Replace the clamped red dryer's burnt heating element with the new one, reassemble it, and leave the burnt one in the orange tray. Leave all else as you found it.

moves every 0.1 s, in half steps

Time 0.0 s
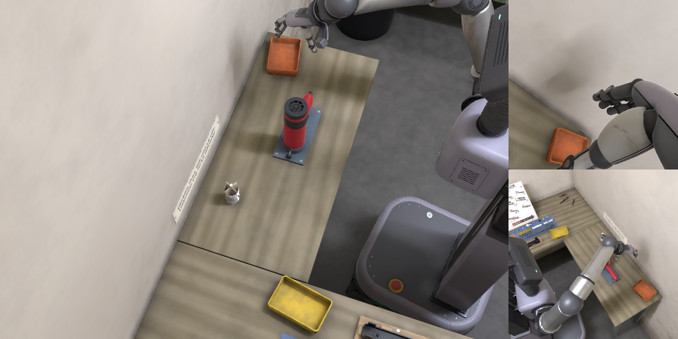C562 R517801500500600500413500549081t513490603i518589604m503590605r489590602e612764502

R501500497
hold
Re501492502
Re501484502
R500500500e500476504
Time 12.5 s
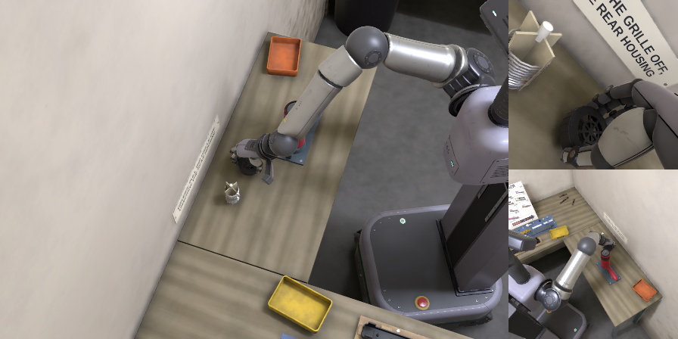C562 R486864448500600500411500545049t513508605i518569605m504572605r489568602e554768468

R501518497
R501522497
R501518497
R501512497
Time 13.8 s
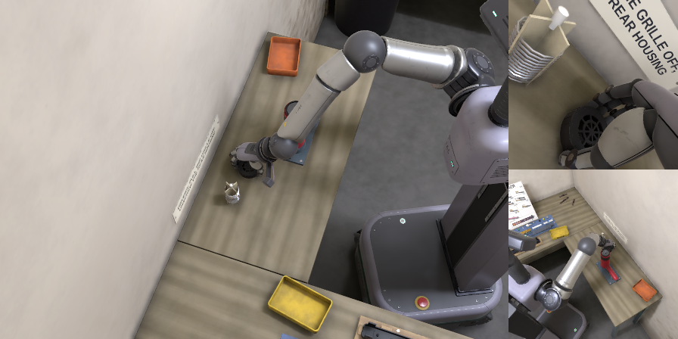C562 R486867448500600500409500542056t513505605i518572606m503575605r490571602e553770467

R508448502500508500500t500491500i500509500m500509500r500510500
R517430509500518500500t500494500m500504500
R530412515500528500500e533442521
R544402525500534500500t500501500e542432525
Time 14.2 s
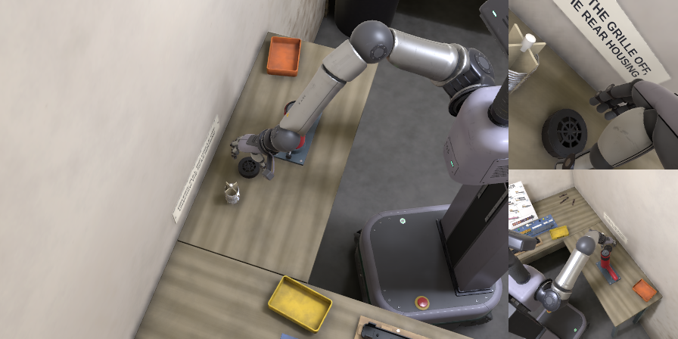C562 R488857449500600500413500550072t513497604i518581606m503582606r489581602e556763469

R556396533500538500500e551428528
R562396536500540500500e557428527
R564396539502540499500e563434529
R567398540502540499500e565438529
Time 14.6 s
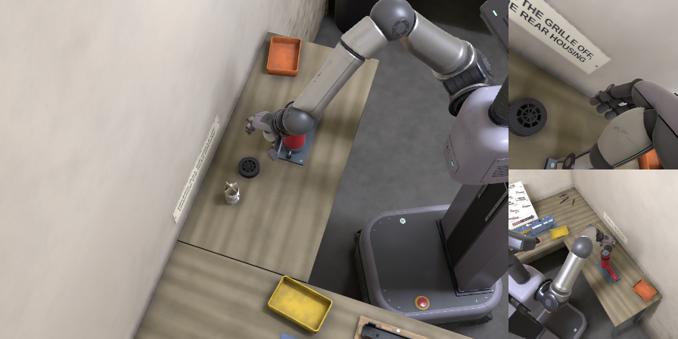C562 R498839455499600499427500568071t513498605i518581606m503581606r489581602e566751474

R568400542502540499500e568444530
R567406540500540500500e567450528
R563416538500536500500e562458527
R556432533501530497500
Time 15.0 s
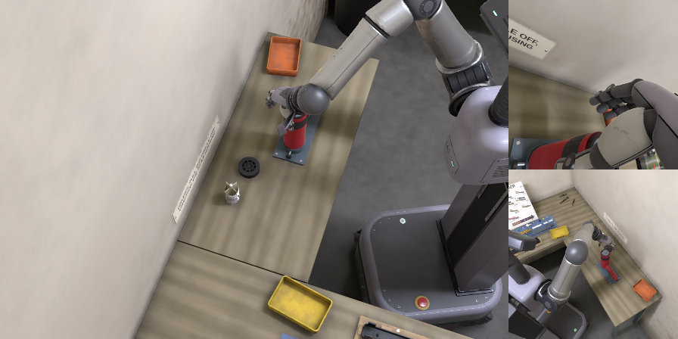C562 R509823463499600500445500583071t513498605i518581606m503581606r489581602e578741479

R545466527501526497500
R537502520502522499500
R523538512500518500500
R512558505500514500500
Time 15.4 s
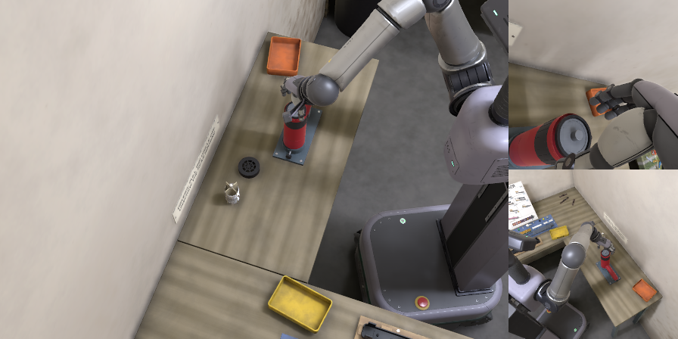C562 R516820467500600500457500590071t513498605i518581606m503581606r490581602e582739480

R503558501500510500500
R500546500500510500500
R500526500500532500500e471518482
R501512502500560500500e465524474
